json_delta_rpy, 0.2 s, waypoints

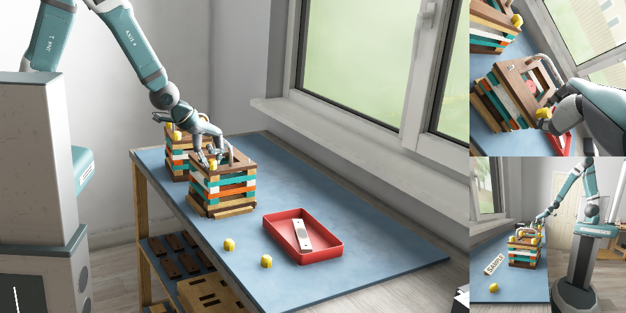R 213 -404 175, -17 -19 -97, 61 -79 4, 9, tips 14 29 123, 16 64 124, 6 43 70. Base. Camera -1035 -507 714, 92 3 -38, 4 -100 3

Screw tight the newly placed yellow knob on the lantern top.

{"arm": {"position": {"x": -1.8, "y": -1.9, "z": 1.3}, "rotation": {"roll": 10.8, "pitch": -14.1, "yaw": -24.2}, "grip": 0.00, "thumb": {"thumb_x": 3.7, "thumb_y": 25.0, "thumb_z": -8.8}, "index": {"index_x": 3.3, "index_y": -22.2, "index_z": -8.4}, "middle": {"middle_x": 0.0, "middle_y": 0.2, "middle_z": -2.2}}, "base": {"forward": 0.1, "left": 0.0, "turn_left": 0.0}}
